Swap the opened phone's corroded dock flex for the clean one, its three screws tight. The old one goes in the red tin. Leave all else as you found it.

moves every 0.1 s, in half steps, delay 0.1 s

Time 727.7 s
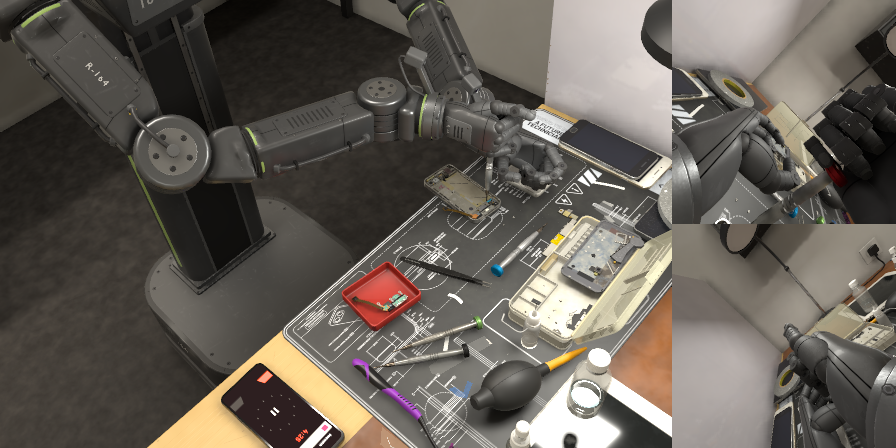C549 R545650427594505535535500406000t546584565i519539547m504538545r489535539l476537553e428640408 L543670412481500402402500519012t514478590i514443591m505464562r492467555l482467550e507648525

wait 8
R496500500
hold
hold
hold
hold
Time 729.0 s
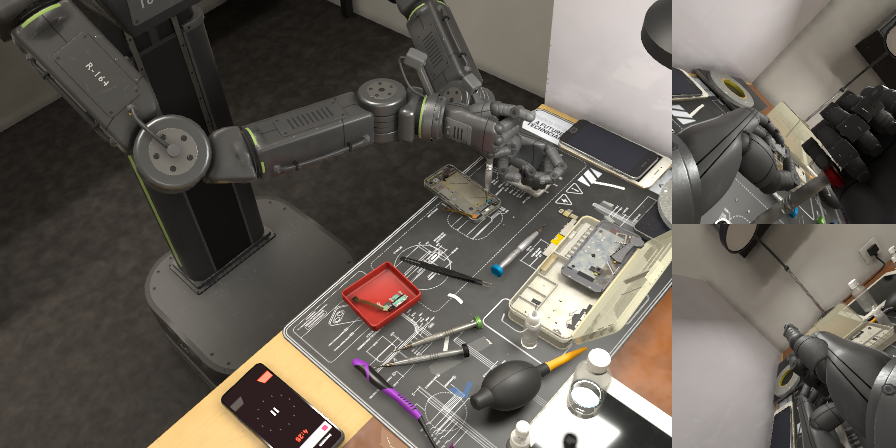C549 R545651427594505535535500406000t546584565i519539547m504538545r489535539l476537553e427641408 L544670412481500402402500519012t514478590i514443591m505464562r492467555l482467549e507648525

hold
hold
hold
hold
R498500500
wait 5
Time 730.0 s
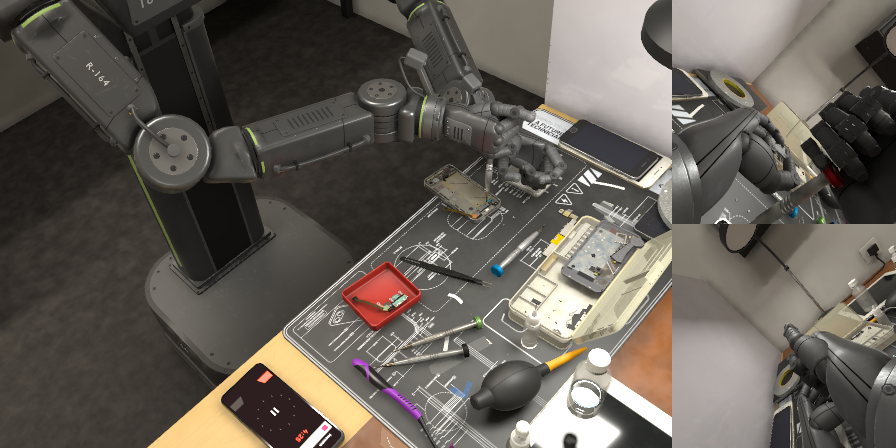C549 R545651427594505535535500406000t546584565i519539547m504538545r489535539l476537553e428641408 L543670412481500402402500519012t514478590i514443591m505464562r492467555l482467550e507648525

hold
hold
hold
hold
hold
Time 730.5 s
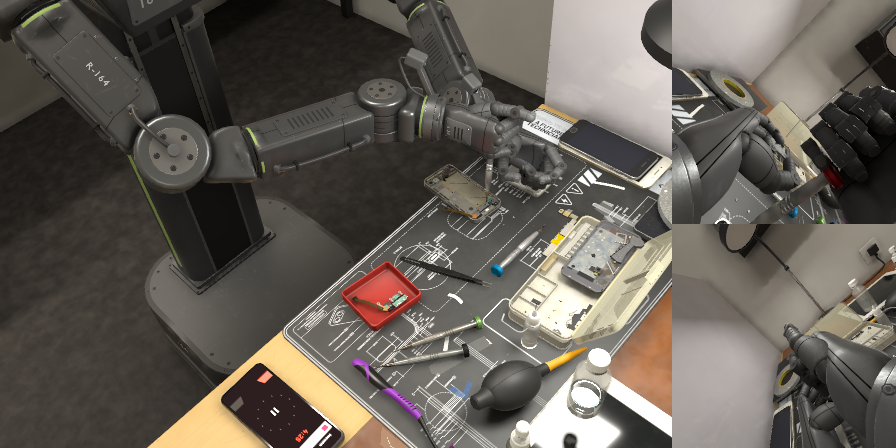C549 R545651427594505535535500406000t546584565i519539547m504538545r489535539l476537553e428641408 L543670412481500402402500519012t514478590i514443591m505464562r492467555l482467550e507648525

hold
hold
hold
hold
hold
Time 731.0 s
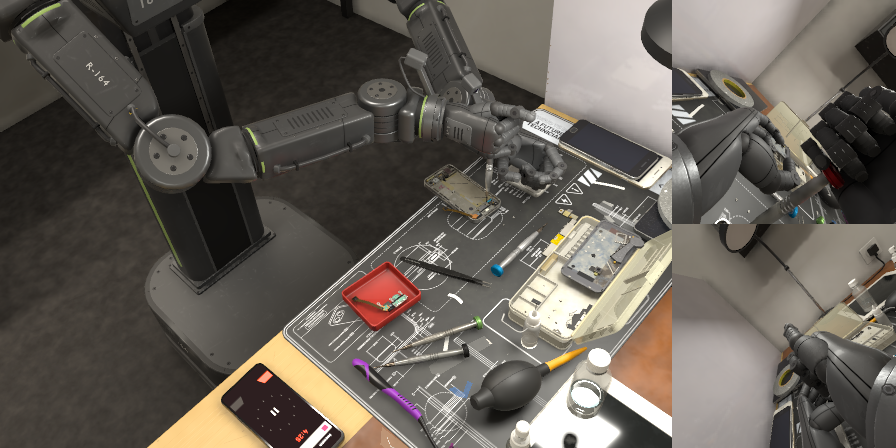C549 R545651427594505535535500406000t546584565i519539547m504538545r489535539l476537553e428641408 L543670412481500402402500519012t514478590i514443591m505464562r492467555l482467550e507648525

hold
hold
hold
hold
hold
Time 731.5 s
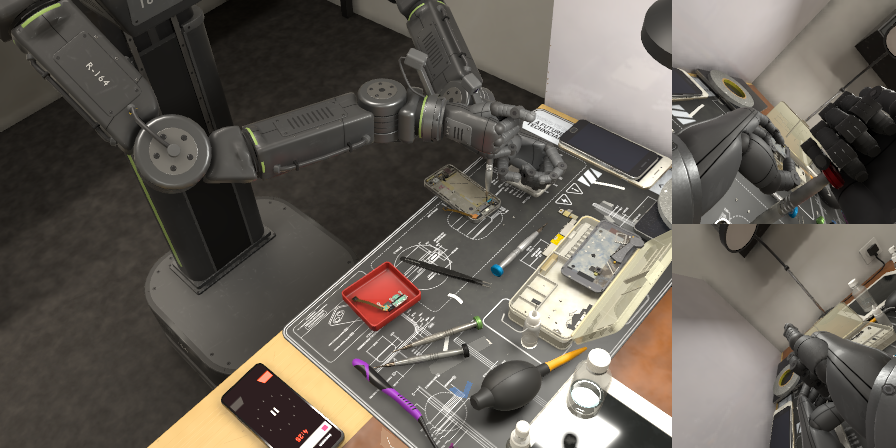C549 R545651427594505535535500406000t546584565i519539547m504538545r489535539l476537553e428641408 L543670412481500402402500519012t514478590i514443591m505464562r492467555l482467549e507648525

hold
hold
hold
L497498510
L497498523
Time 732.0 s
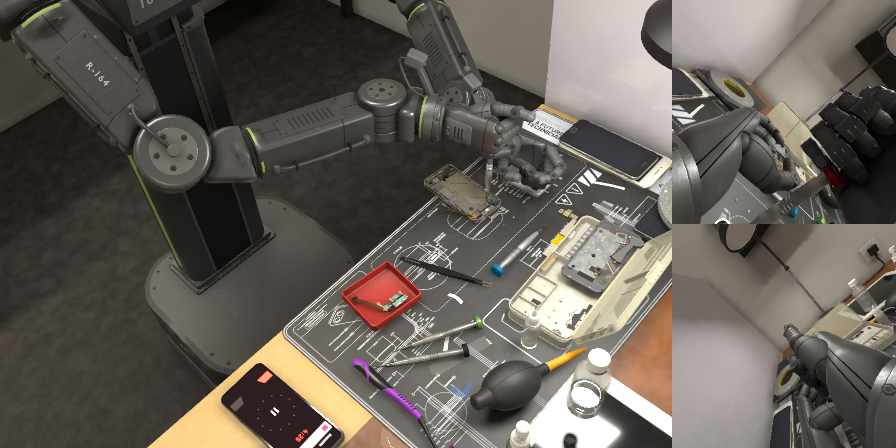C549 R545651427594505535535500406000t546584565i519539547m504538545r489535539l476537553e428641408 L543670412481500402402500519012t514478590i514443591m505464562r492467555l482467550e507648526

L497498530
L495498531
L493496523
L489498511
L490498501
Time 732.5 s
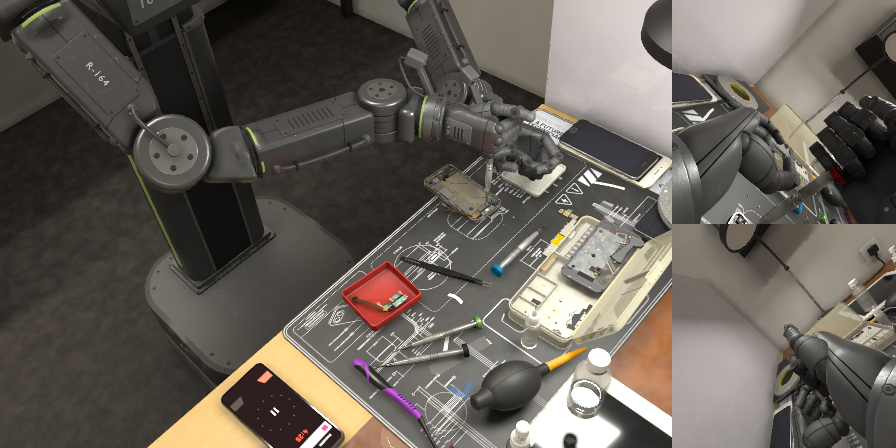C549 R545651427594505535535500406000t546584565i519539547m504538545r489535539l476537553e428641408 L543670417481500402402500519012t514478590i514443591m505464562r492467555l482467550e506647531

L493498493
L495498489
L494498487
L494498487
L494500487
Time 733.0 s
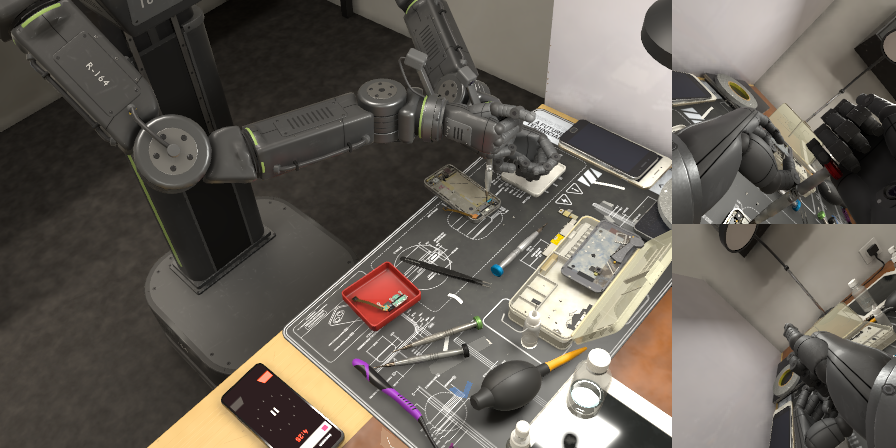C549 R545651427594505535535500406000t546584565i519539547m504538545r489535539l476537553e428641408 L542670416481500402402500519011t514477590i514443591m505464562r492467555l482467550e506648530

L497500488
L497500488t500502500
L497500488
L496498486
L501498490
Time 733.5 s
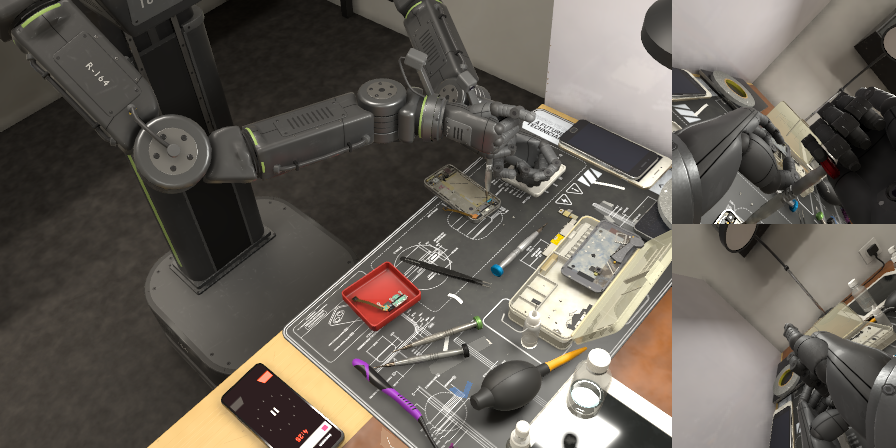C549 R545651427594505534535500406000t546584565i519539547m504538545r489535539l476537553e428641408 L542670413481500402402500519011t514478590i514443591m505464562r492467555l482467550e506648527

L505498493t500502501
L508498497t500501501
L506498499
Lt500499500
hold
